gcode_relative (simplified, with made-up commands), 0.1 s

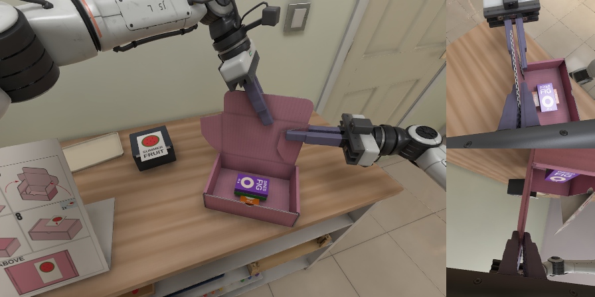R 537 -119 184, 13 99 -9, -99 13 0, 9. L 549 -58 215, -8 -49 -87, -99 13 2, 3. Base. Head 6 45. Camera 151 8 499, 71 7 -70, 10 -99 0

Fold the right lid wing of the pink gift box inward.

T1 G91 G1 X0.0 Y0.0 Z0.0 A0.0 B0.0 C0.0 S1.4
T2 G91 G1 X0.0 Y0.0 Z0.0 A0.0 B0.0 C0.0 S23.6
